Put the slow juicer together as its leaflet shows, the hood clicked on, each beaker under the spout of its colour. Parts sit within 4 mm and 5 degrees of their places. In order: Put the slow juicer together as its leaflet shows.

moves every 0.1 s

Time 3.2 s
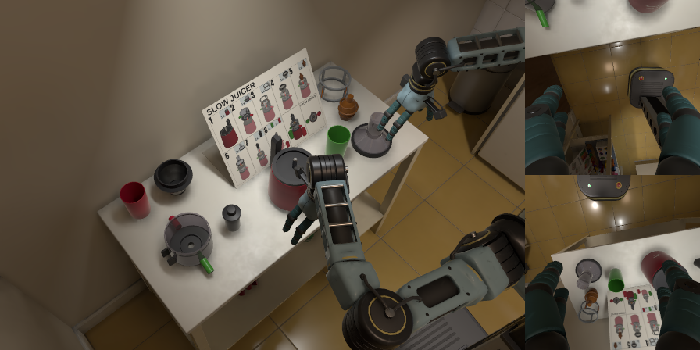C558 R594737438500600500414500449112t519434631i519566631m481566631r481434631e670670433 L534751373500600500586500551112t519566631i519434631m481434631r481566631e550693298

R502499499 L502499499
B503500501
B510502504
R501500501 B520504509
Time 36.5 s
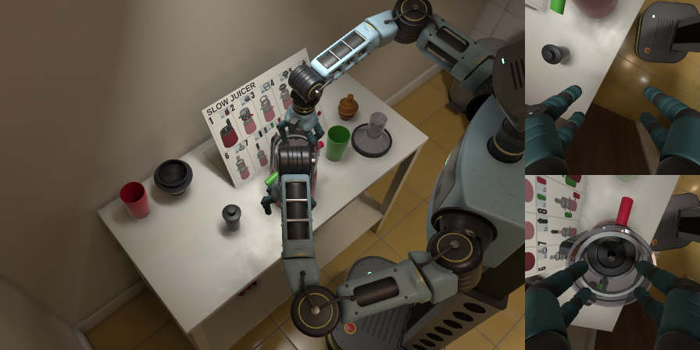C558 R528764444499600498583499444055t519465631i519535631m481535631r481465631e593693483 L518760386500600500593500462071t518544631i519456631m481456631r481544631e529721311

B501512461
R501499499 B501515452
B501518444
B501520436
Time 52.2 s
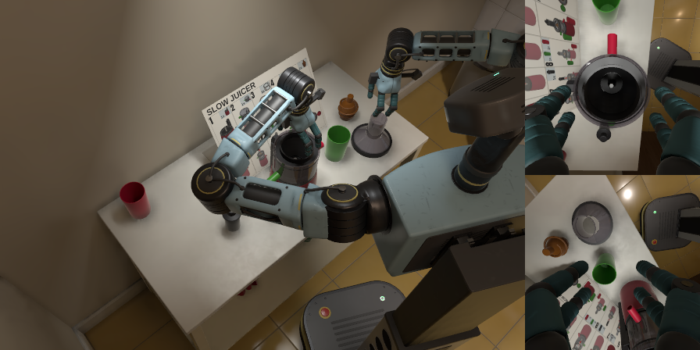C558 R588764477498600499511499401055t519465631i519535631m481535631r481465631e660693452 L527758442511599509565500424097t518557631i519444631m481444631r481556631e478720376

hold
L500500498
hold
hold
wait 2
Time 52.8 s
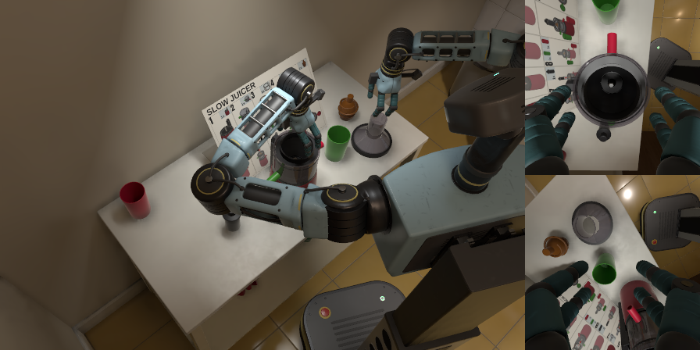C558 R588764477498600499511499401055t519465631i519535631m481535631r481465631e660693452 L527758442511599509565500424097t518557631i519444631m481444631r481556631e478719376

B501499503
B503496514
B506493530
B509489545
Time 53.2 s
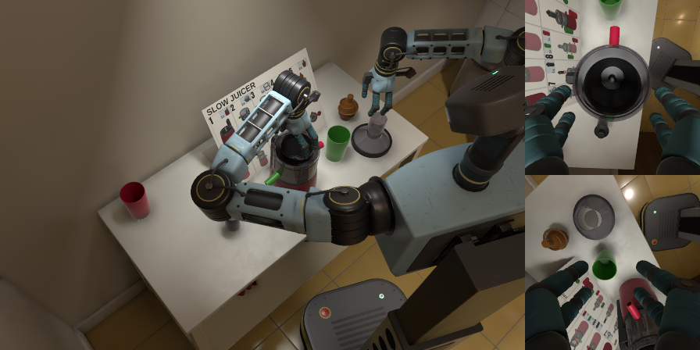C558 R582764478498600499516499401055t519465631i519535631m481535631r481465631e657693456 L524758439510599510570500428097t518557631i519444631m481444631r481556631e478720372

B512486557
B515483565
B516482571
B516482573
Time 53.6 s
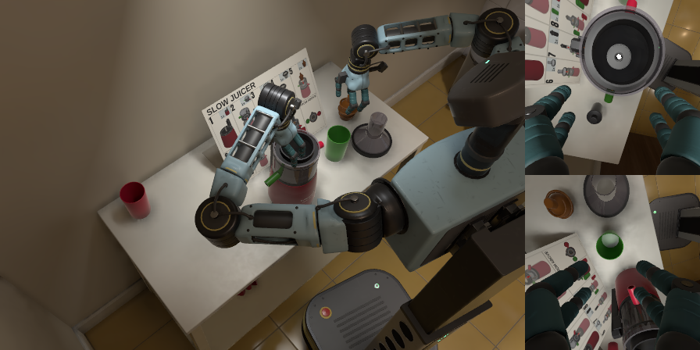C558 R564764479499600499535499406055t519465631i519535631m481535631r481465631e642693471 L513758430508599511582500443097t518557631i519444631m481444631r481556631e482720356

B515483570
B514484563
B512487554
B509490542
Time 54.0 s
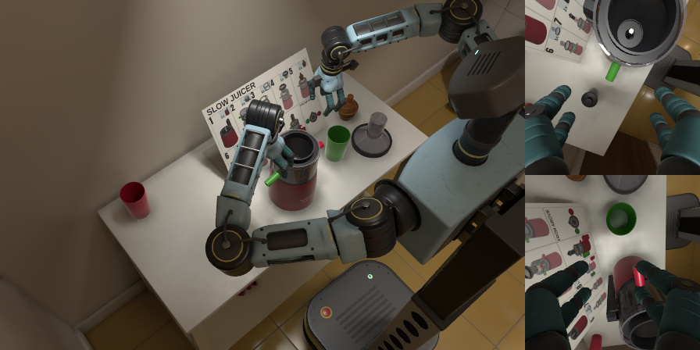C558 R546764477499600499551499414055t519465631i519535631m481535631r481465631e624693484 L506758420506599513591500459097t518557631i519444631m481444631r481556631e488719340

B505493527
B502497512
hold
hold
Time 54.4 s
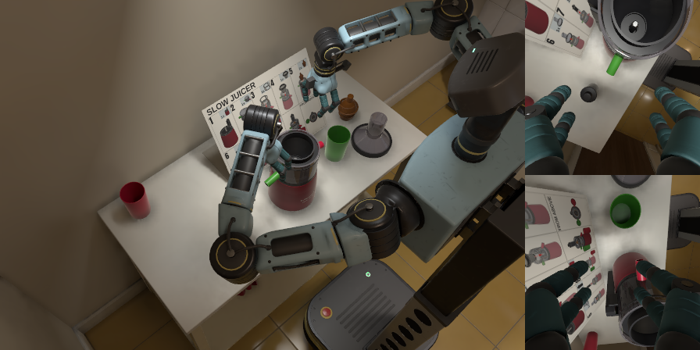C558 R543764476499600499554499416055t519465631i519535631m481535631r481465631e618693486 L505758417506599513593500462097t518557631i519444631m481444631r481556631e491719336

hold
hold
hold
hold
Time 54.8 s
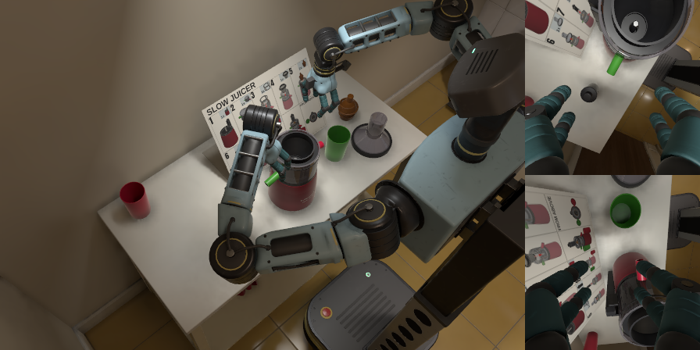C558 R543764476499600498554499416055t519465631i519535631m481535631r481465631e618693486 L504758418506599513593500462097t518557631i519444631m481444631r481556631e490719336

hold
hold
R508503507t500504500i500494500m500494500r500506500 L492502492
R516507516500501500500t500515497i500477495m500477495r500523495 L481505483499500501500
R526512528500504500500t500506499i500491499m500491499r500509499 L468510472497500502500
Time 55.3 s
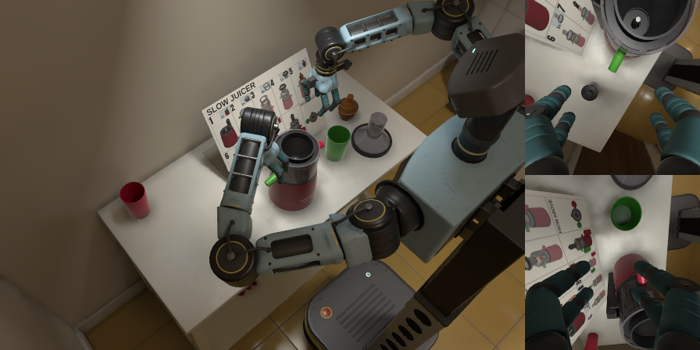C558 R545765478499600499554499416043t519470631i519529631m481529631r481471630e620694487 L502759415505599513593500462097t518557631i519444631m481444631r481556631e491719334

R534515536500507500500t500499500i500502500m500503500r500498500 L459514465495500503500
R539518542501510500500r500491502 L453519460493500503500
R541520544501511499500 L452523460493500503500
R541522545501512499500m500503501 L456529463493500503500
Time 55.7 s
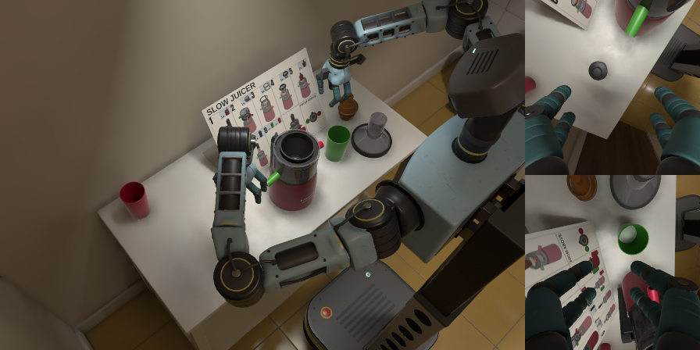C558 R556771492498600499545500411044t519469631i519529631m481530631r481471631e632696491 L487765403503600506592500462097t518557631i519444631m481444631r481556631e493716323

R541523545500512499500 L463534468494500503500
R540524544501512499500 L475533478495500503500
R540525543501512499500 L486527487
R539527542501512500500e520510502 L495516494
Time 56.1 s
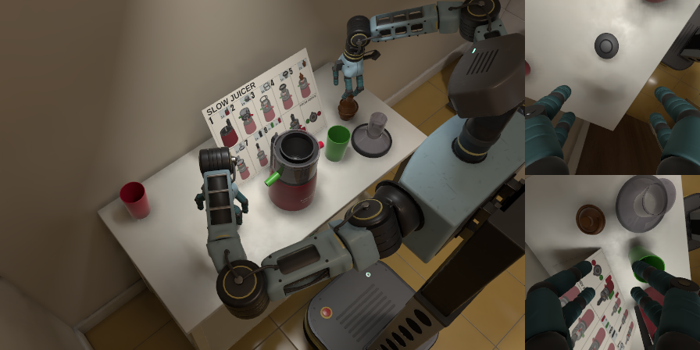C558 R568778505499600499534499406046t519469631i519530631m481531631r481470631e642701493 L477775394501600501592500462097t518557631i519444631m481444631r481556631e495716319

R538529542501512500500
R534533537501510500500
R529534531501508499500
R520530521501505499500
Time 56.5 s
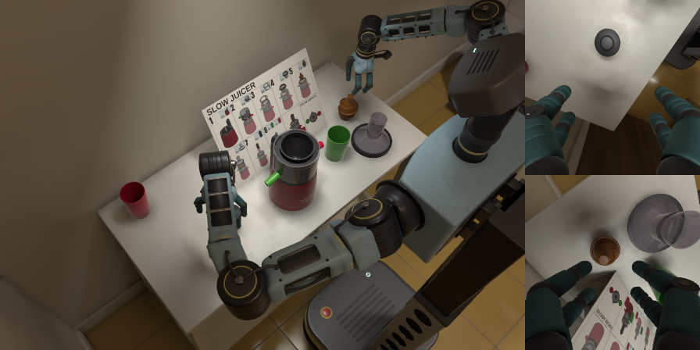C558 R581790521500600500520500402046t519469631i519530631m481531631r481470631e647705494 L476778393500600500592500462097t518557631i519444631m481444631r481556631e495716319

R512523512501503500500
R505513505
hold
hold
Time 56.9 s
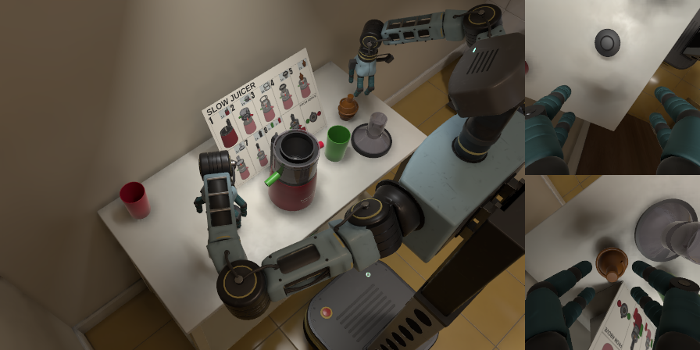C558 R584796524500600500518500402046t519469631i519530631m481531631r481470631e647708494 L476778393500600500592500462097t518557631i519444631m481444631r481556631e495716319

hold
hold
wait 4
R500508499
R500516499
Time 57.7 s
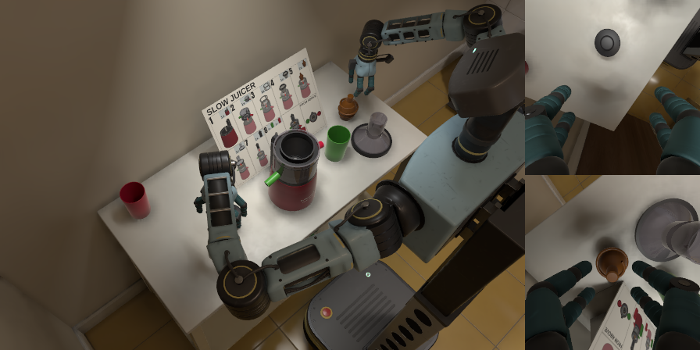C558 R584796524500600500518501402046t519469631i519530631m481531631r481470631e647708494 L476778393500600500592500462097t518557631i519444631m481444631r481556631e495716319

R499524499
R500526499
R500524500500500500500
R501519499
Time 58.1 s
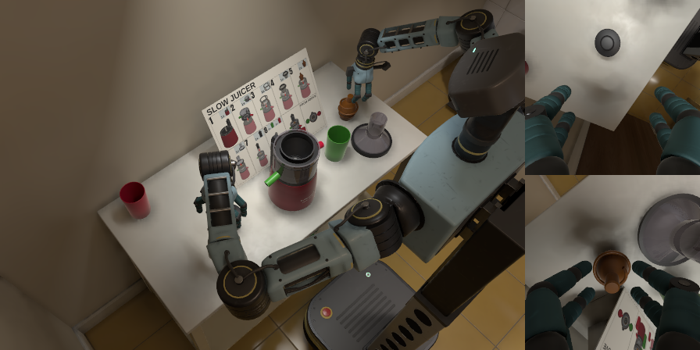C558 R583805524500600500518500402046t519469631i519530631m481531631r481470631e643713493 L476778393500600500592500462097t518557631i519444631m481444631r481556631e495716319

R501511499
hold
R501501499
hold
hold
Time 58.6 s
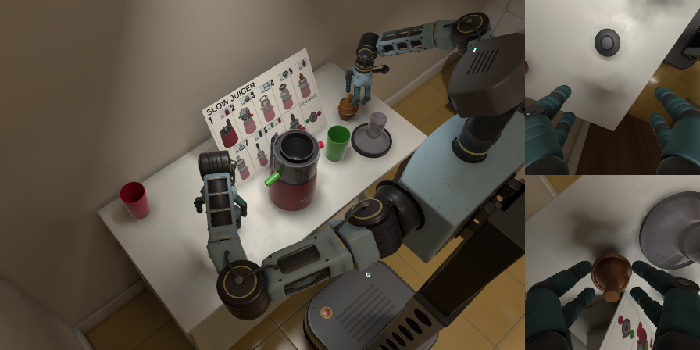C558 R583808524500600500518500402046t519469631i519530631m481531631r481470631e642714493 L476778393500600500592500462097t518557631i519444631m481444631r481556631e495716319

Rm500487500r500512500
Rm500483498r500516498
Rm500483497r500516498
Rm500484496r500516497
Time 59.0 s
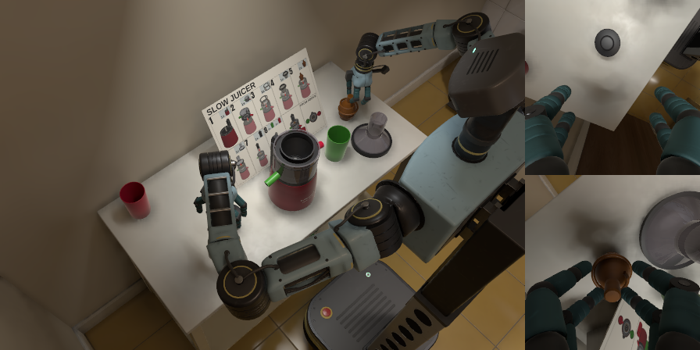C558 R583808524500600500518500402046t519469631i519530631m481517630r481482630e642714493 L476778393500600500592500462097t518557631i519444631m481444631r481556631e495716319

Rm500485496r500515496
Rm500484495r500516495
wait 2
Rr500516494
hold
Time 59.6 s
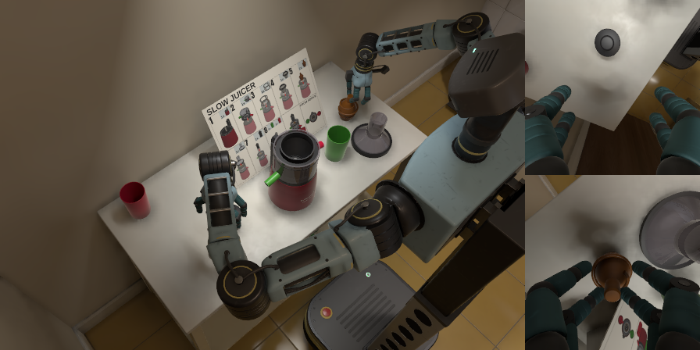C558 R583808524500600500518500402046t519469631i519530631m481516631r481483631e642714493 L476778393500600500592500462097t518557631i519444631m481444631r481556631e495716319

hold
R501488499
R500474497499500500500
R496457492
R491445485
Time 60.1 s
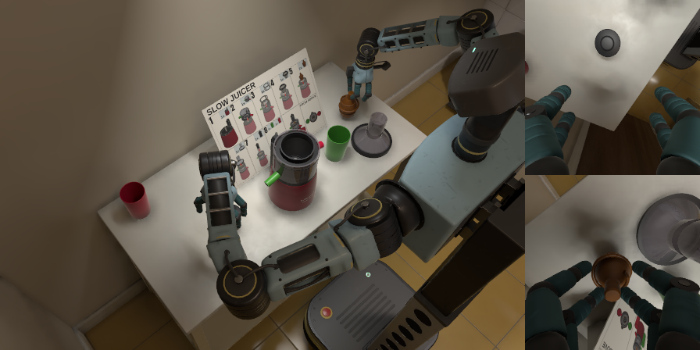C558 R583801523500600500518500402046t519469631i519530631m481516631r481483631e645711494 L476778394500600500592500462097t518557631i519444631m481444631r481556631e495716319

R484441476e504471500 L501499499
R479441470
R474445464
R471448460
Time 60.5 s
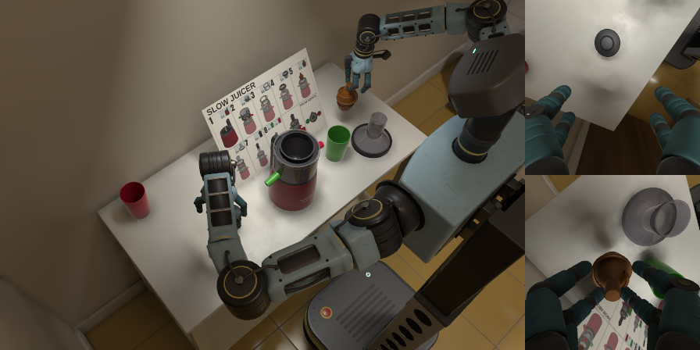C558 R576782514500600500518500402046t519469631i519531631m481516631r481483631e646701493 L476778393500600500592500462097t518557631i519444631m481444631r481556631e495717319

R470452458
R470454456
R468455455
R468456454
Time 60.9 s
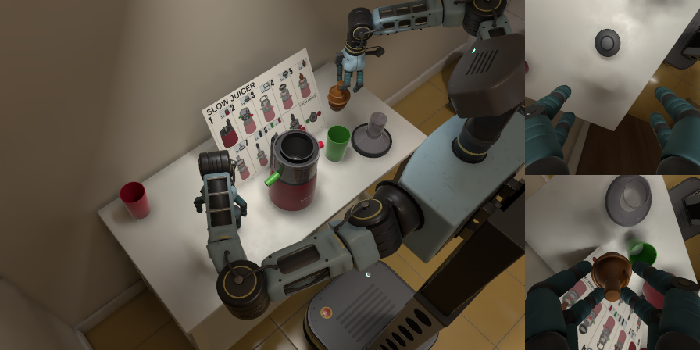C558 R566766500500600500518500402046t519469631i519531631m481516631r481483631e641694492 L476778394500600500592500462097t518557631i519444631m481444631r481556631e495717319

R467458453
R467459453e467478489
R467460453
R467461452
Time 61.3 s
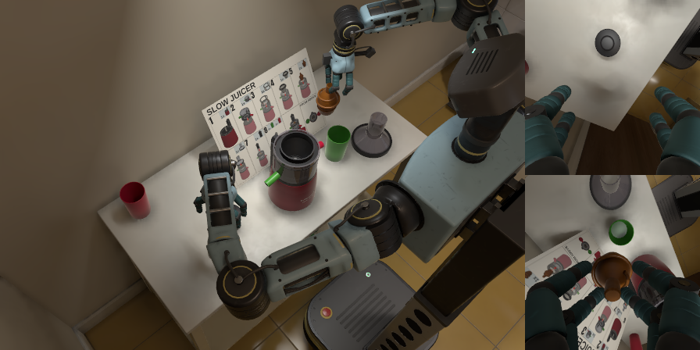C558 R556754486500600500518500402046t519469631i519531631m481516631r481483631e630687489 L476778394500600500592500462097t518557631i519444631m481444631r481556631e495717319

R467462452
R467464451
R466465451
R466468450
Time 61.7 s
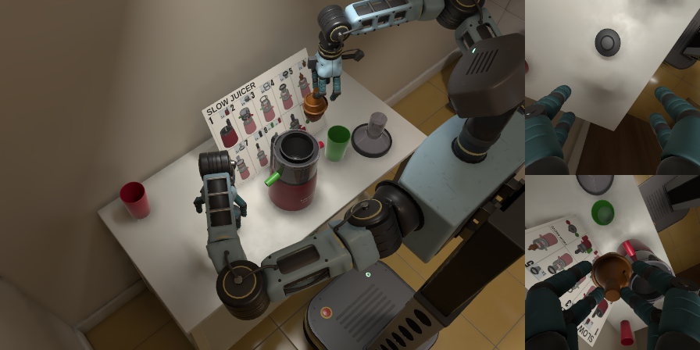C558 R542740467501600500518500402046t519469631i519531631m481516631r481484631e618681482 L475778393500600500592500462097t518557631i519444631m481444631r481556631e495717319

R466476451
R469485455
R478497466
R487506479
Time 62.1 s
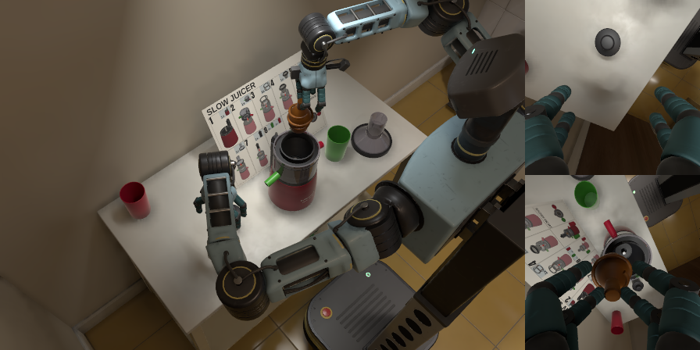C558 R531734452501600500518500402046t519469631i519531631m481516631r481484631e605679473 L475778393500600500592500462097t518557631i519444631m481444631r481556631e495717319

R495508490500501501500
R500505497
hold
hold
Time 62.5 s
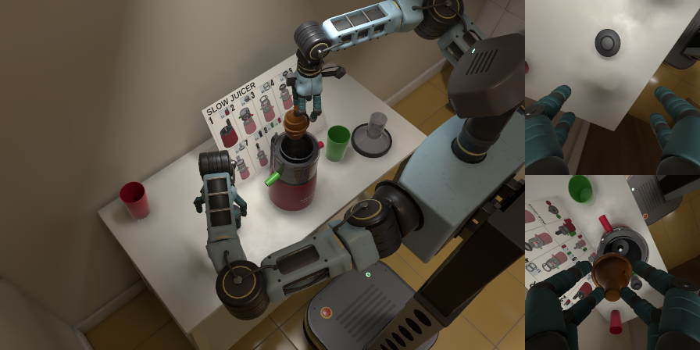C558 R530736449500600500517500401046t519469631i519531631m481516631r481484631e603680471 L476778394500600500592500462097t518557631i519444631m481444631r481556631e495717319

hold
hold
hold
hold
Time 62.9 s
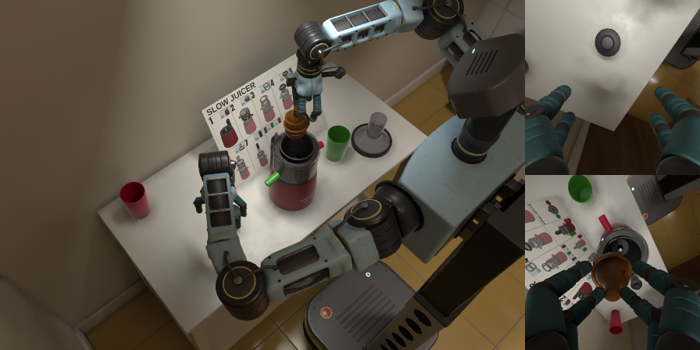C558 R530736449500600500517500401046t519469631i519531631m481516631r481484631e603680471 L475778393500600500592500462097t518557631i519444631m481444631r481556631e495717319

R503499501
hold
hold
hold
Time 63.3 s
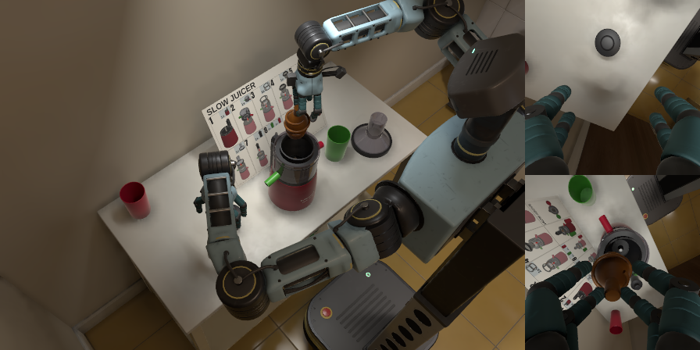C558 R530736449500600500517500401046t519469631i519531631m481516631r481484631e604680472 L475778393500600500592500462097t518557631i519444631m481444631r481556631e495717319

hold
R503501494
R504505485499500501500
R505513480
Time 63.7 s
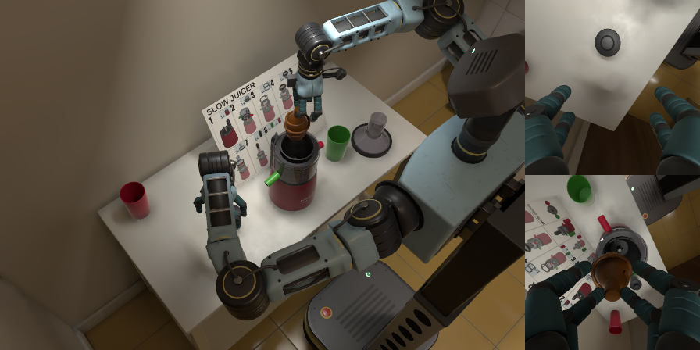C558 R530737448500600499517500401046t519469631i519531631m481516631r481484631e603680472 L475778393500600500592500462097t518557631i519444631m481444631r481556631e495717319

R505524481
R504533487
R503538494
R502535498
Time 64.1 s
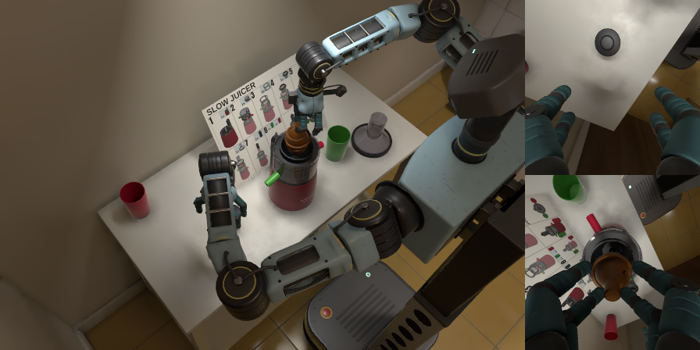C558 R531747443500600499517499401046t519469631i519531631m481516631r481484631e602683472 L475778393500600500592500462097t518557631i519444631m481444631r481556631e495717319

R502529499
R502522499
R503518499
R502517500
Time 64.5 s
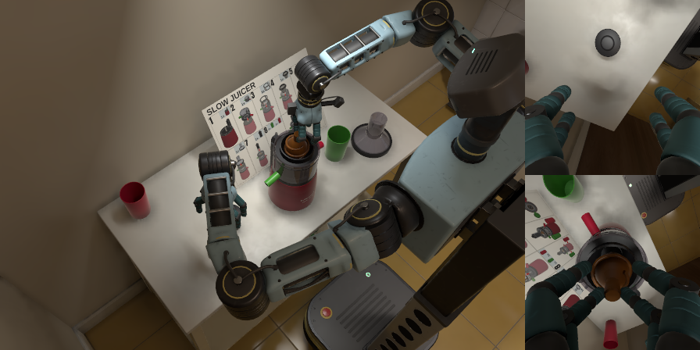C558 R531756442500600499517499401046t519469631i519531631m481516631r481484631e601687473 L475778393500600500592500462097t518557631i519444631m481444631r481556631e495717319

R502517500
R502516500
R501514500
R502512500
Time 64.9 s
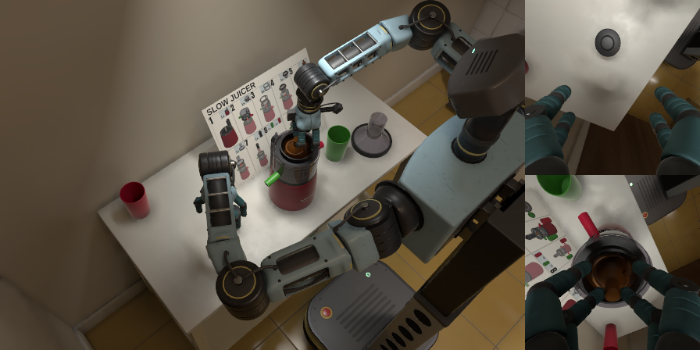C558 R531762443500600499517499401046t519469631i519531631m481516631r481484631e600690473 L475778393500600500592500462097t518557631i519444631m481444631r481556631e495717319

R502510500
R502507500
hold
hold
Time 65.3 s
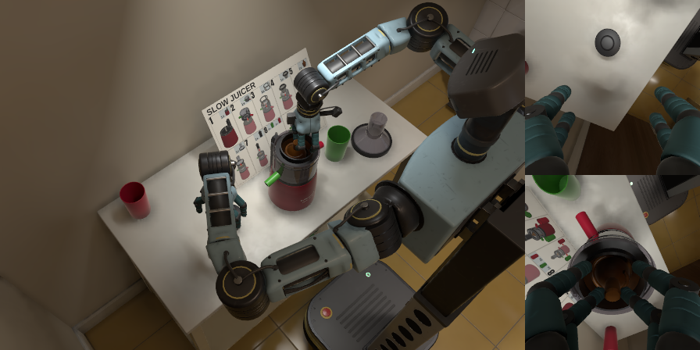C558 R531765443500600499517499401046t519469631i519531631m481516631r481484631e600691473 L475778393500600500592500462097t518557631i519444631m481444631r481556631e495717319

hold
hold
Rm500492497r500508497 Lt500487500i500512500m500512500r500487500
Rm500499500r500500499
Rt500498500i500502500m500502500r500498500 Lt500488500i500511500m500512500r500487500
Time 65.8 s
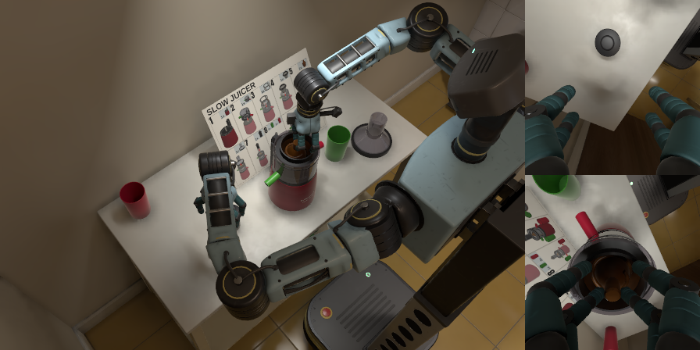C558 R531765443500600499517499401046t519469631i519531631m481517631r481483631e600691473 L475778393500600500592500462080t518547631i519451631m481451631r481548631e495717319

Rt500495500i500505500m500504500r500496500 Lt500488500i500511500m500512500r500488500
Rt500489500i500511500m500517500r500484500 Lt500489500i500512500m500512500r500488500
Rt500490500i500511500m500524499r500476499 Lt500495500i500510500m500505500r500495500
Rt500495500i500506500m500519500r500481500 Lt500496500i500505500m500505500r500495500
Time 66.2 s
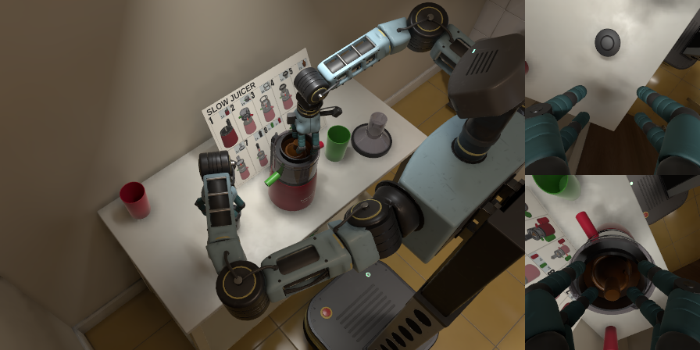C558 R531765443500600499517499401063t519460631i519539631m481530631r481470631e600691473 L475778393500600500592500462055t518535631i519464631m481463631r481536631e495717319

hold
Lt500491499i500511498m500513498r500487498
Rr500499500 Lt500496499i500506499m500505499r500495499
R502494500 L503501506t500501500i500500499m500499500r500501500
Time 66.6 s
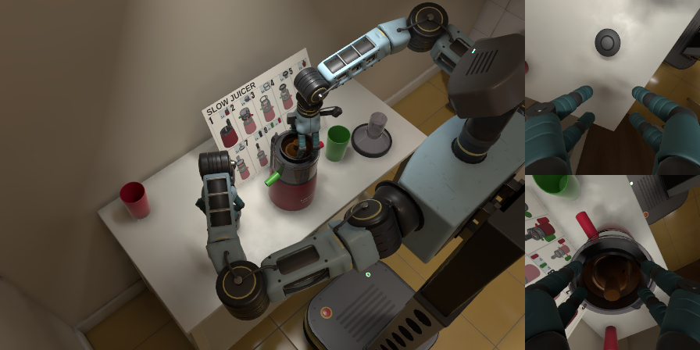C558 R531765443500600499517499401066t519458631i519541631m481540631r481459631e600691473 L475778393500600500592500462042t518529630i519471630m481471630r481528630e495717319

R502483500 L506505517500499500500i500496501m500496501
R504475502 L509512531
R509472505 L513519545500498500500
R520480513 L514528549500497500500
